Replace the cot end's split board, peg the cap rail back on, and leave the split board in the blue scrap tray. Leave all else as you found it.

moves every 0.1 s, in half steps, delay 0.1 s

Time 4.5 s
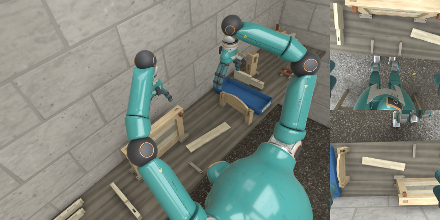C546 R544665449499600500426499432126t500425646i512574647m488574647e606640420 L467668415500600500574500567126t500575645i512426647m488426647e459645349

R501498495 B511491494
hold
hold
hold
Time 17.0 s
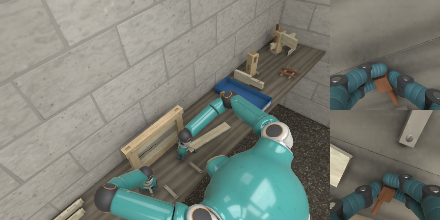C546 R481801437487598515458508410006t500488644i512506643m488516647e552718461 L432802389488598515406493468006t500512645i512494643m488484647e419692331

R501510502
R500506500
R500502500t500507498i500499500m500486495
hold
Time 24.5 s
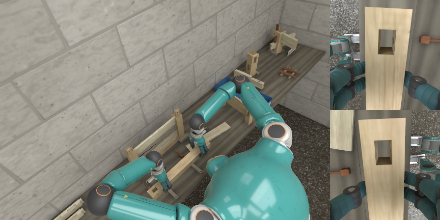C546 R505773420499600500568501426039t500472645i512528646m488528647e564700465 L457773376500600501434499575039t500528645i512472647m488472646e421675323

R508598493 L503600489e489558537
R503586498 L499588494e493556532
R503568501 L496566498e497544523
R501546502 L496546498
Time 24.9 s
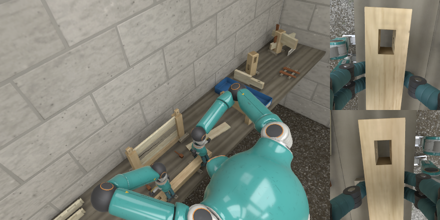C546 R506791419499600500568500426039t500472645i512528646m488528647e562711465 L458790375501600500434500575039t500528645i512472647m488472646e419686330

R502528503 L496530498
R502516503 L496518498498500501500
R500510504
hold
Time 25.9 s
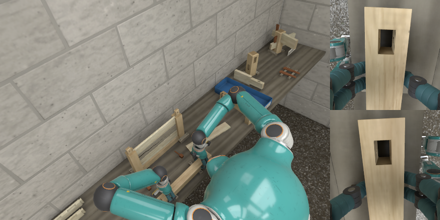C546 R505795419499600500568500426040t500471645i512529647m488528647e562714464 L458795375500600500434500575041t500529646i512471647m488471647e419689331

Rt500497500i500503500m500503500 Lt500502500i500497500m500497500
Rt500496500i500504500m500504500 Lt500504500i500496500m500496500
Rt500494500i500505500m500505500 L498502501t500506500i500495500m500495500
hold
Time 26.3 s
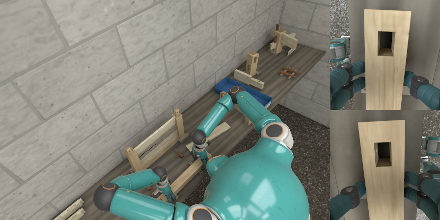C546 R506795419499600500568500426049t500467645i512533647m488532647e562714464 L457795375500600500434500575048t500533646i512467647m488468647e419689331

Rt500497500
hold
hold
R500494500 L500494500
R500482500 L500482500
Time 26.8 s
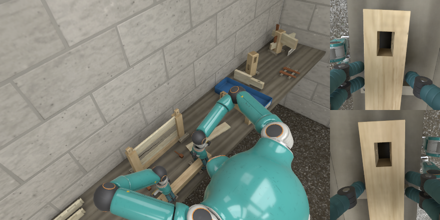C546 R506795419499600500568500426053t500464645i512535647m488535647e562714464 L457795375500600500434500575054t500536646i512465647m488465647e419689331

R501460502 L499460503
R503436505 L501436506
R506422518 L505422520e511448491
R511420538 L507420540e516450507
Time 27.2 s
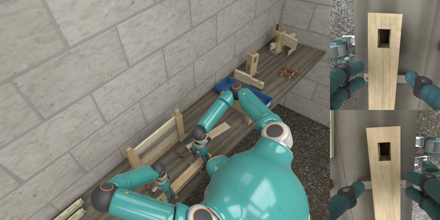C546 R506783421499600500568501426054t500464645i512535647m488535647e564706466 L457782377500600500434500575054t500536646i512465647m488465647e420681328

R516420558 L511420561e521456523
R521424571 L514422573e523466535
R522424580 L514422582e527466542
R523424582 L515424584e532468546
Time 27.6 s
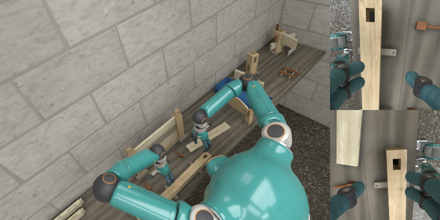C546 R510766436499600500568500426054t500464645i512535647m488535647e578695467 L460765392500600500434500575054t500536646i512465647m488465647e425673335

R523422582 L516424586
R523422582 L515422587
R523426582 L512428586
R521426578 L507432586
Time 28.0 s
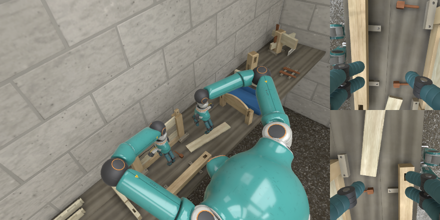C546 R515749453499600499568500426054t500464645i512535647m488535647e590687466 L463749410500600499434500575054t500536646i512465647m488465647e433668346

R518438566e524472490 L497444585
R514454547 L485460588
R509472530 L468480591
R504490514 L453498593
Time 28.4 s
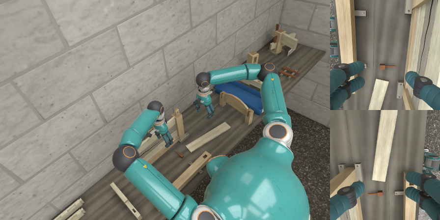C546 R518739464499600499568500426054t500464645i512535647m488535647e594683464 L460740429500600499434501575054t500536646i512465647m488465647e441670358

L446510588
R498500501 L448522577
L462536558
L477548535
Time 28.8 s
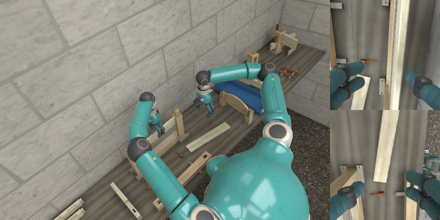C546 R518738465499600500568500426054t500464645i512535647m488535647e594683464 L450744445501600499434501575054t500536646i512465647m488465647e450682371

L486554515
L492556507
L497548502
L500532500
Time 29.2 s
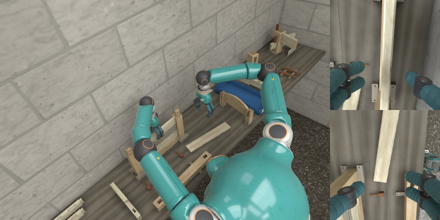C546 R518738465499600500568500426054t500464645i512535647m488535647e594683464 L448756448500600499434501575054t500536646i512465647m488465647e451689374

L500516500
hold
hold
L500502500
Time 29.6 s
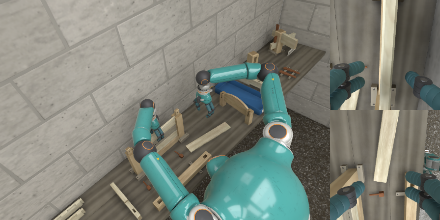C546 R518738465499600500568500426054t500464645i512535647m488535647e594683464 L448758448500600500434500575054t500536646i512465647m488465647e451690374

hold
L500500500
Rt500504500i500496500m500496500 Lt500496500i500504500m500504500
Rt500508500i500493500m500493500 Lt500495500i500505500m500505500
Rt500507499i500494499m500494499 Lt500495500i500505500m500505500
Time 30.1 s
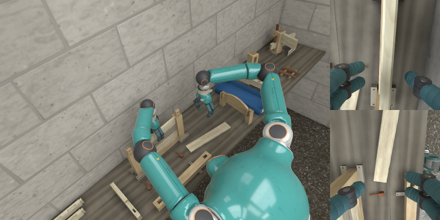C546 R518738465499600500568500426048t500467646i512532647m488532647e594683464 L448758448500600500434500575049t500533646i512468647m488468647e451690374

Rt500502500i500497500m500497500 Lt500495500i500505500m500505500
Rt500505500i500495500m500495500 Lt500495500i500505500m500505500
Lt500494500i500505500m500505500
Rt500502500i500499500m500498500 Lt500494500i500505500m500506500
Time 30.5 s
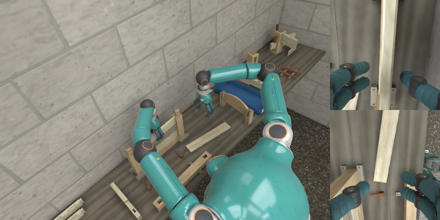C546 R518738465499600500568500426036t500473645i512527647m488526647e594683464 L448758448500600500434500575037t500527646i512473647m488473647e451690374

Rt500511497i500491498m500491498 Lt500494500i500505500m500505500
Rt500501500i500499500m500499500 Lt500494500i500505500m500505500
Rt500506499i500495499m500495499 Lt500494500i500505500m500506500
Rt500496502i500502501m500502501 Lt500495500i500505500m500505500
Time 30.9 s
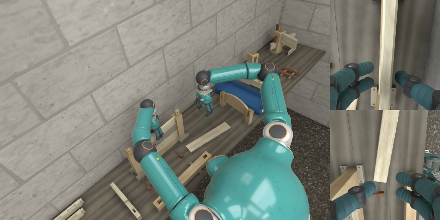C546 R518738465499600500568500426027t500478644i512523646m488522646e594683464 L448758448500600500434500575024t500520646i512479647m488479647e451690374

Lt500495500i500505500m500506500
Rt500496501 Lt500495500i500505500m500506500
Lt500495500i500505500m500506500
Lt500496500i500505500m500506500
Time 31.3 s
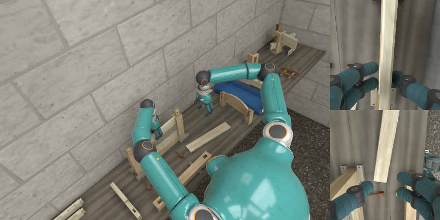C546 R518738465499600500568500426031t500475646i512524647m488523647e594683464 L448758448500600500434500575012t500514646i512484647m488486647e451690374

Lt500499500i500505500
Lt500494497i500504498m500505498
Lt500488494i500507496m500509495
Lt500486493i500507496
L500496500t500488495
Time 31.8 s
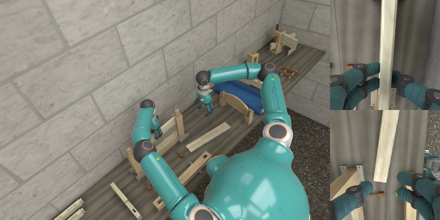C546 R518738465499600500568500426031t500475646i512524647m488523647e594683464 L448758448500600500434500575008t500513645i512488646m488488646e450690374

L500490500t500486494i500509497m500511496
L500478500t500484493i500511496m500513495
L502466499t500483492m500514495
L502442499
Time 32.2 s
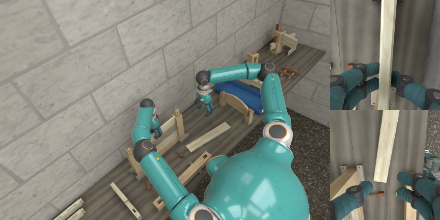C546 R518738465499600500568500426031t500475646i512524647m488523647e594683464 L448755448500600500434500575007t500512645i512488646m488488646e451688373

L500424500t500484493m500513495
L502414499
L504418495t500486493i500510496m500512495
L515432482
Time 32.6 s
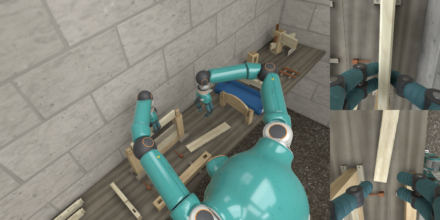C546 R518738465499600500568500426031t500475646i512524647m488523647e594683464 L449739447500600500434500575007t500512645i512488646m488488647e453680373

L527450463t500487494i500509496m500511495
L531470442
R496498498 L526486426e451450434
R484498496 L505496418
